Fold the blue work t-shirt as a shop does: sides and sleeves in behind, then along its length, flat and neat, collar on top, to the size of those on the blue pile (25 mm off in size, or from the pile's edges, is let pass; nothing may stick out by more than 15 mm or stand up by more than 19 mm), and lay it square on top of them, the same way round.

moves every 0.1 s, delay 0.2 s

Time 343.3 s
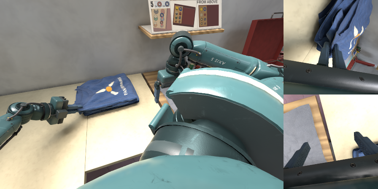C542 R527586336500600500405500470106e595552312 L420614344547561563537421549013e412563239 E444542

L502498502499500500512
L502498502
L502498502500500500500
hold
hold
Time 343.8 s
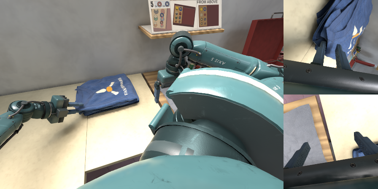C542 R527586336500600500405500470106e595552312 L421614345547562563537421550024e413563240 E444542

L498500500
L497500499
L496500498
L495500497
L494500496
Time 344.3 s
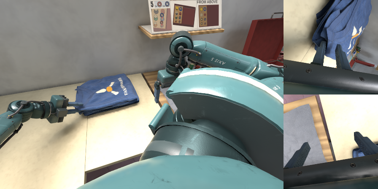C542 R527586336500600500405500470106e595552312 L420613345547562563537421550024e413562240 E444542

L494500496
L493499495
L492499495
L491499495
L492498495
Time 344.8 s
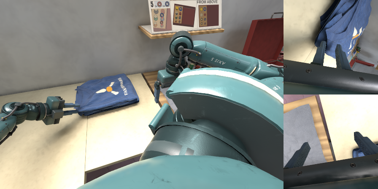C542 R527586336500600500405500470106e595552312 L417613343547562563536421550024e411563238 E444542

L491496494
L490494494
L490492494
L490491494
L491490494
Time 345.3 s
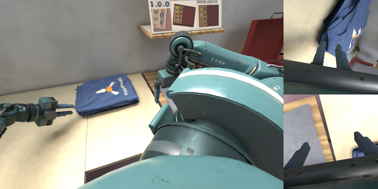C542 R527586336500600500405500470106e596552312 L412611340547562563537421550024e408562236 E444542

L492489495
L494490496
L496493497
hold
hold
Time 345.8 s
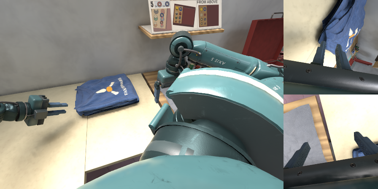C542 R527586336500600500405500470106e595552312 L408606337547562563537421550024e405559233 E444542

L500500500
hold
E503500
E519500
E549500
E582500
E607500
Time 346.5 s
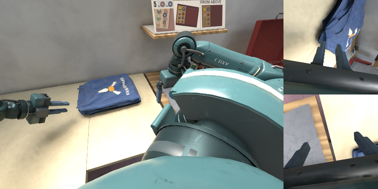C542 R531586335500600500404500473106e599552308 L412605340549562561538421548024e404558236 E446542

E615500
E603500
E573500
hold
hold
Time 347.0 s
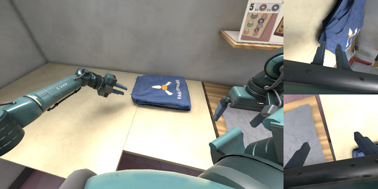C542 R580586304500600500403500526106e626552247 L481606369574562528558421522024e421558283 E477542

hold
hold
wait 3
R500500502500501500500
R499501505500503500494e502491503
R498502511500505500500e503484510
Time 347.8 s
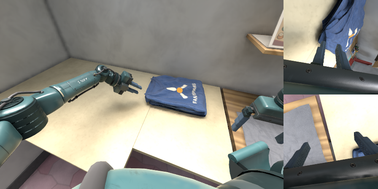C542 R587586296500600500406500535106e627552235 L494606370576562521559421517024e427558290 E482542

R496503516500507500492e504484517
R494504522500510500500e505489524
R493505527500513500490
R492506532500516500500
R491506536501517500489
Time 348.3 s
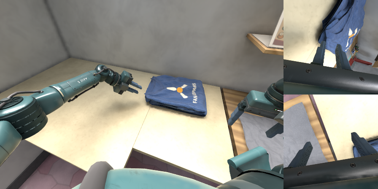C542 R585587302500600500411500545094e628545242 L494605370576562521559421517024e427558290 E482542

R491506539501518500500
R491507540501519500489
R490508540501519500500
R490507539501519500489
R490507539500519499500
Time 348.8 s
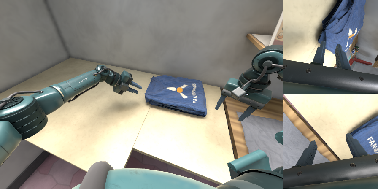C542 R580591322500600500430500571066e628543263 L494605370576562521559421517024e427558290 E482542

R490507540500519500489
R490507540501519500500
R491506540501519500489
R491507540501518500500
R490507540501518500489e482499532
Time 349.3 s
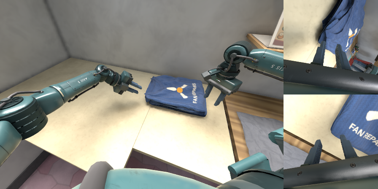C542 R575594343500600499459501591045e622543284 L494605370576562521559421517024e427558289 E482542

R490507539501519499500e479499532
R490506539501519499490e478499530
R491507539501518500500
R491506538501518500493
R492506534501516500500
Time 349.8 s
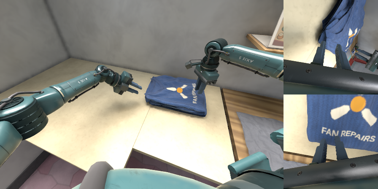C542 R569598364500600499493501600016e611543301 L494606370576562521559421517024e427558290 E482542

R493505530501514500500
R494504524501511500500
R495503519501509500500
R497502513500506500500
R498502508500503500503
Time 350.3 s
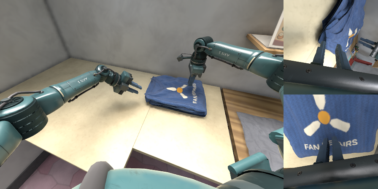C542 R565601381500600500521500598009e598545313 L494605370576562521559421517024e427558289 E482542

R499502503501501499503
R500503501501500499495
R501506500500500500500
R500509500
R500511499
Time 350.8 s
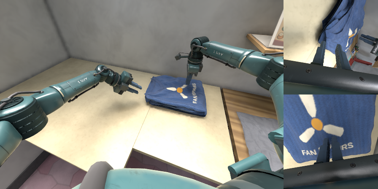C542 R564602385500600500527500596003e594545316 L494605370576562521559421517024e427558290 E482542

R500512499
R500513500
R500514500
R500514500
R500513500
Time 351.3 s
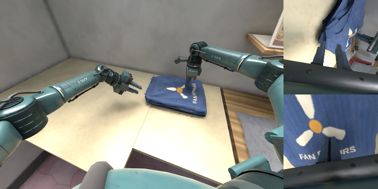C542 R564608385500600500527500596003e594547316 L494605370576562521559421517024e427558290 E482542

R500512500
R500510500
R500507500
R500504500500500500515
R500502500
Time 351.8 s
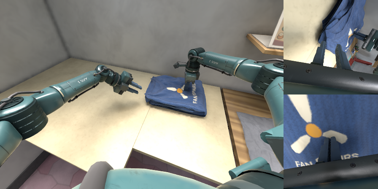C542 R564615385500600500527500596003e593550316 L494605370576562521559421517024e427558290 E482542

hold
hold
R500501500500500500515
hold
hold
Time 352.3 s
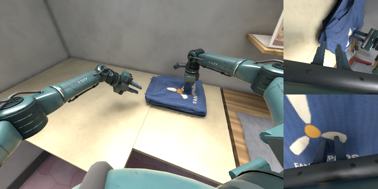C542 R564616385500600500527500596018e593550316 L494605370576562521559421517024e427558290 E482542

hold
R500500500500500500515
hold
hold
hold
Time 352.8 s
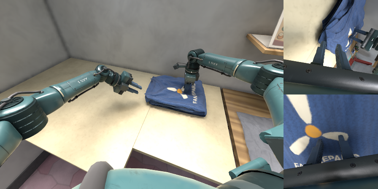C542 R564616385500600500527500596041e593550316 L494605370576562521559421517024e427558290 E482542

R500501500500500500515
hold
hold
hold
hold
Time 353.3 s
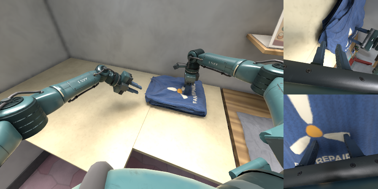C542 R564616385500600500527500596062e593550316 L494605370576562521559421517024e427558290 E482542

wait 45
R501500500500500500515
hold
hold
hold
R500501501500500500514
hold
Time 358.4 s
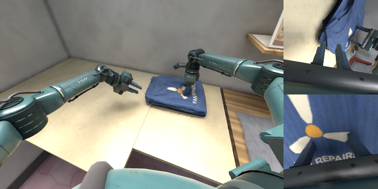C542 R564616385500600500527500596077e593550316 L494605370576562521559421517024e427558290 E482542

hold
hold
R500501500500500500515
hold
hold
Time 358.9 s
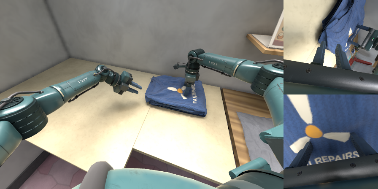C542 R564616385500600500527500596095e593550316 L494605370576562521559421517024e427558290 E482542

R500500500
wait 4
R500500500
R500498500
R500494500
R500489500
R500485500
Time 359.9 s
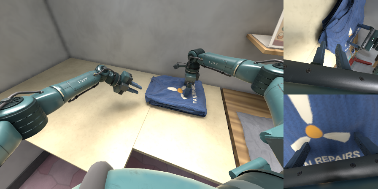C542 R564615385500600500527500596106e593550316 L494605370576562521559421517024e427558290 E482542

R500481500
R500479500
R500481500
R500485500
R500490500
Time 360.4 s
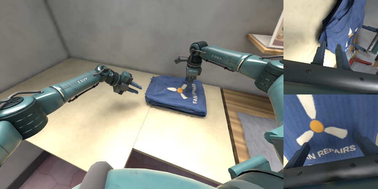C542 R564606385500600500527500596106e594547316 L494605370576562521559421517024e427558290 E482542

R500493500
R499496500
hold
hold
hold
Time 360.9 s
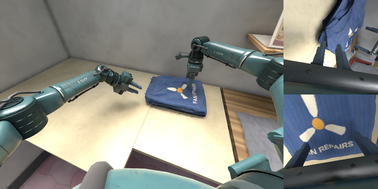C542 R564602385500600500527500596106e594545315 L494605370576562521559421517024e427558290 E482542

R501499498 L499499500
R502498495 L497498499500500501505
R503495490 L494497498500500502500
R504492485 L491495497500499502507
R505489478 L488493496499499502500
R507488473 L485492494499499503507
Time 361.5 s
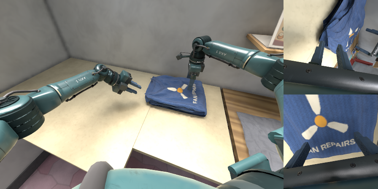C542 R565600382500600500527500596106e597545314 L492604370575563521561422517033e425557289 E482542

R509487470 L483491493499499504500e482484498
R510487468 L482490493499499504507
R511488467499499500500 L482489494498499504500
R512490467499497500500 L481490494498499505508
R512490467499495500500 L481490493499499505500
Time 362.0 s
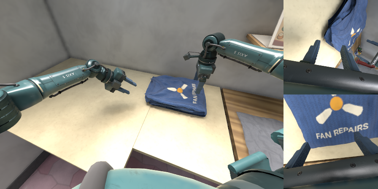C542 R569594367500600501526499596106e608543304 L484600366570568521565426519049e416551288 E482542

R513490467499494500500 L481489493499499504507
R514491466499494500500 L481489493498499504500
R514492466500494500500 L482490493498500504507
R515492467500495500500 L482489493499500504500
R515492467499495500500 L481489493499499504508
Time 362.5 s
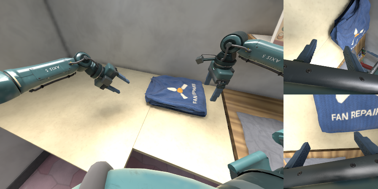C542 R576589349500600500517500599106e619542289 L473594363564574521570433523068e408544284 E482542

R516493467499494501500 L481489494499499504500
R516494467499494501500e512503465 L482490494498499504506
R517495469499495500500e510504467 L483491494498499504500
R515496472499496500500e507504469 L484491494499499504503
R513497477500496500500 L486492495499499503500
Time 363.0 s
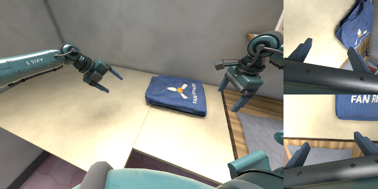C542 R585584331500600500507500600106e626542271 L464588359558579520574438526085e402537281 E482542

R510498481500497500500 L489494497499499503500
R507499488499498500500 L493497498
R505499493 L497498498
R502500497
L499499500
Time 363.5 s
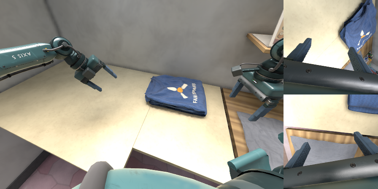C542 R591583321500600500501500600106e629543258 L458584357554582520577443528088e398533278 E482542

hold
hold
E498500
E482500
E452500
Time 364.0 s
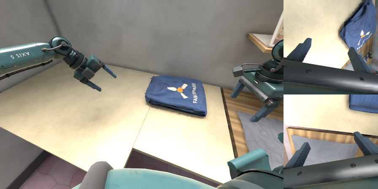C542 R591583321500600499501501600106e629543257 L457584357554582520577442528088e398533278 E482542

E418500
E393500
E385500
E397500
E427500
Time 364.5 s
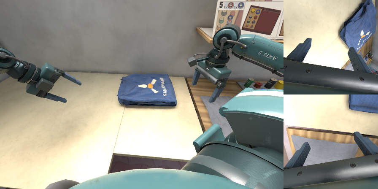C542 R555583346500600499468501595106e612543299 L416584336544582537563442552088e387533241 E462542

hold
hold
hold
hold
hold
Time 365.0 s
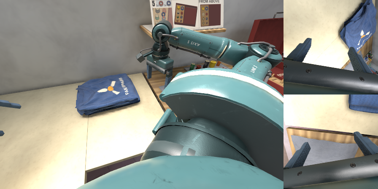C542 R515583358500600499440501580106e584543331 L387584305531582549544442569088e389533206 E444542

hold
hold
hold
hold
hold
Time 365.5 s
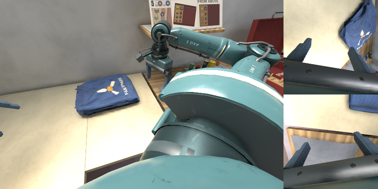C542 R515583358500600499440501580106e584543331 L387584305531582549544442569088e389533206 E444542

hold
hold
hold
hold
hold
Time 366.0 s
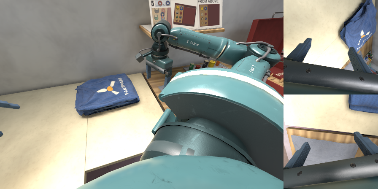C542 R515583358500600499440501580106e584543331 L387584305531582549544442569088e389533206 E444542

done
